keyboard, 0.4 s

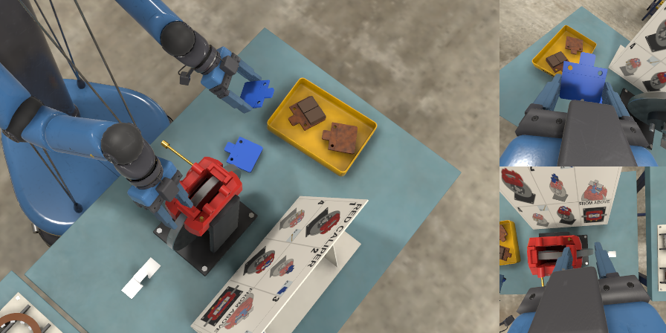R -92 1392 438, 40 86 -30, -55 -4 -84, 44. L 60 1534 782, 74 61 -28, -27 -12 -96, 78. Base. Camera 1716, 4 93 36, 100 -4 0

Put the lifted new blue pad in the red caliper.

R> d67 r13 w60 i2 q2 j6 L> a13 r53 s67 k5 e4 l13 x14
